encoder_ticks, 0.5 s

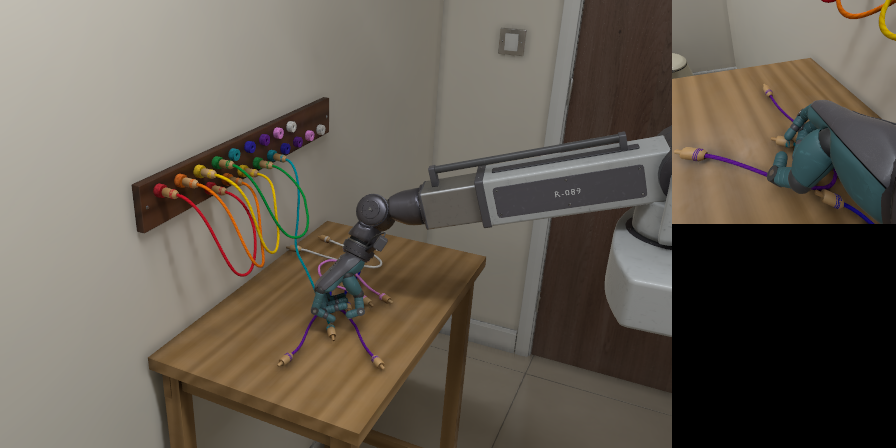R joints -9 74 89 34 -58 -30, 610 204 28, -32 24 -92, 83 54 -15, 6, tips 18 29 103, 18 65 104, 6 36 86, -9 31 78, -18 32 70. Torso joints 703. Base. Camera 149 1295 784, 36 -83 -42, -91 -40 1
1949,2886,89,2438,1393,1704,6,18,29,103,18,65,104,6,36,86,-9,31,78,-18,32,70,703,0,0,2048

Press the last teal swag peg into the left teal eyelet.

1940,2882,132,2426,1346,1629,9,18,28,104,18,68,105,6,36,87,-8,31,78,-18,32,70,703,0,0,2048
